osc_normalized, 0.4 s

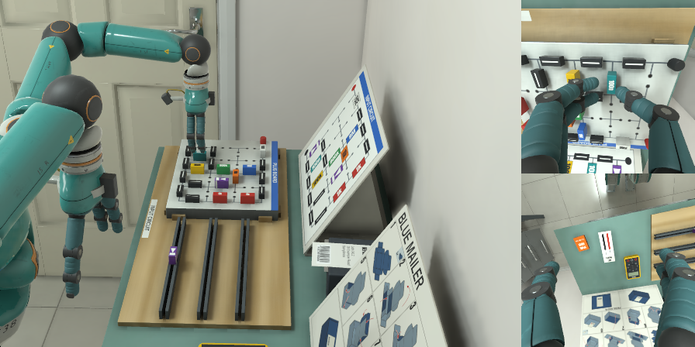R 372 -146 305, 0 0 -100, 0 100 0, 126, tips 0 -75 146, 12 74 147, -12 74 147. L 348 574 91, 3 -7 -100, -11 99 -7, 21, tips 0 18 144, 12 -20 146, -12 -20 146. Base. Camera 730 -906 931, -13 84 -52, 99 16 2

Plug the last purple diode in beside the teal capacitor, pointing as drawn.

[0.000, 0.000, 0.000, 0.000, 0.000, 0.000, -1.00, 0.000, 0.000, 0.000, 0.000, 0.000, 0.000, 0.000, 0.000, 0.000, 0.031, -0.343, 0.003, 0.020, -0.001, -0.398, 0.28, 0.000, 0.025, 0.000, 0.000, -0.013, 0.000, 0.000, -0.019, 0.000, 0.000, 0.000, 0.000]
